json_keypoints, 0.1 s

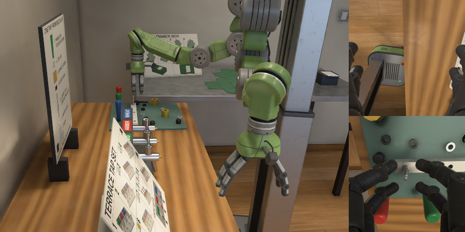R 529 -281 109, 0 1 -100, -20 98 1, 24, tips 18 -20 146, 18 20 147, -18 20 147, -18 -20 147. L 115 595 189, 0 0 -100, 99 13 0, 126, tips 18 74 147, 18 -74 147, -18 -74 147, -18 74 147. Base. Camera 278 1280 648, 4 -92 -39, -100 -6 4
{"right": {"points": [529.2, -282.4, 229.2, 533.5, -302.6, 109.0, 524.6, -259.8, 109.4], "thumb": [18.4, -19.8, 146.5], "index": [18.4, 19.8, 146.7], "middle": [-18.4, 20.1, 146.9], "ring": [-18.4, -20.4, 146.8]}, "left": {"points": [115.3, 595.3, 308.7, 187.6, 605.1, 188.7, 42.8, 585.8, 188.8], "thumb": [18.4, 74.0, 146.6], "index": [18.4, -74.1, 146.5], "middle": [-18.4, -74.1, 146.5], "ring": [-18.4, 74.1, 146.5]}, "base": [0.0, 0.0, 0.000]}

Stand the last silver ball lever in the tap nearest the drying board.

{"right": {"points": [530.1, -285.2, 219.0, 535.0, -306.4, 99.0, 526.1, -263.3, 99.1], "thumb": [18.4, -19.6, 146.8], "index": [18.4, 20.5, 146.4], "middle": [-18.4, 19.5, 147.0], "ring": [-18.4, -19.8, 147.1]}, "left": {"points": [115.1, 595.5, 308.6, 187.5, 605.3, 188.6, 42.7, 586.0, 188.6]}, "base": [0.1, 0.1, 0.000]}
